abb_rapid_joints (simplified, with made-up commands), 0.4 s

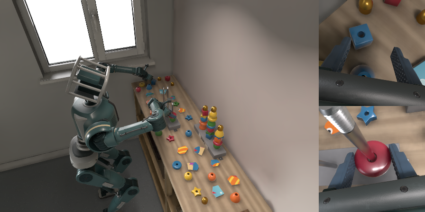R joints 107 13 -111 101 -123 66 94, 544 19 106, 69 9 -72, 13 -99 0, 54. L joints 111 77 -123 91 -124 48 61, 550 562 76, 61 35 -71, 50 -86 0, 66. Torso joints 294. Base. Camera 111 -1122 1166, 22 75 -63, 95 -30 -3
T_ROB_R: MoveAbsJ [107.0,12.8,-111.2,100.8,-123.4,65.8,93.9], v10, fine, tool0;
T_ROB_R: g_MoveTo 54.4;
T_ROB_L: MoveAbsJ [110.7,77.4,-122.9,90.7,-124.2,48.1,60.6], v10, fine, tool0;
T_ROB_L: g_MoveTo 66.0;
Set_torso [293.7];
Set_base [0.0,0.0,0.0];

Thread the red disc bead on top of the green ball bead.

T_ROB_R: MoveAbsJ [106.5,12.7,-111.5,100.8,-124.2,65.7,94.3], v20, fine, tool0;
T_ROB_R: g_MoveTo 69.4;
Set_base [0.0,-0.1,0.0];
